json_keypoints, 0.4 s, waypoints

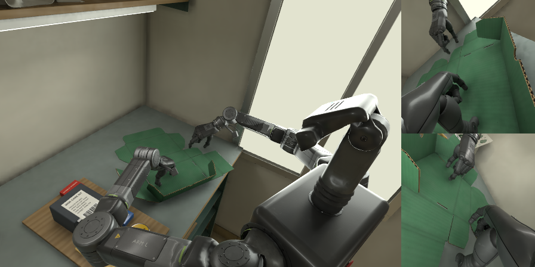R 613 -183 881, 19 15 -97, 22 96 19, 46, tips 13 5 122, 15 88 123, 7 44 74, -10 41 66, -22 39 60. L 523 53 863, 2 -1 -100, -41 91 -2, 40, tips 13 -10 119, 15 -88 122, 6 -44 75, -10 -40 66, -21 -39 60. Base. Camera -60 447 1621, 59 -56 -58, -60 -79 14
{"right": {"points": [590.3, -200.9, 997.2, 605.9, -214.7, 874.5, 620.4, -151.5, 887.1], "thumb": [13.4, 5.0, 122.1], "index": [15.1, 88.3, 122.6], "middle": [6.6, 43.9, 74.2], "ring": [-9.6, 40.5, 65.9], "little": [-21.5, 39.3, 59.8]}, "left": {"points": [520.7, 54.3, 983.4, 510.2, 80.0, 862.9, 535.0, 25.0, 864.1], "thumb": [13.4, -10.4, 119.3], "index": [15.2, -88.0, 122.1], "middle": [6.2, -43.6, 74.6], "ring": [-9.8, -39.9, 66.0], "little": [-21.4, -38.9, 59.7]}, "base": [0.0, 0.0, 0.000]}

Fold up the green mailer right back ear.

{"right": {"points": [591.8, -201.0, 989.6, 609.6, -205.0, 868.8, 619.7, -161.4, 877.4], "thumb": [16.1, 20.8, 116.2], "index": [16.4, 74.9, 116.6], "middle": [6.6, 43.9, 73.2], "ring": [-9.6, 40.6, 64.9], "little": [-21.5, 39.3, 58.8]}, "left": {"points": [519.6, 54.9, 968.1, 507.8, 81.3, 848.0, 531.5, 28.0, 848.1], "thumb": [12.3, -11.3, 119.9], "index": [15.8, -86.0, 124.2], "middle": [6.2, -43.5, 75.3], "ring": [-9.9, -40.6, 65.8], "little": [-21.2, -39.0, 59.7]}}
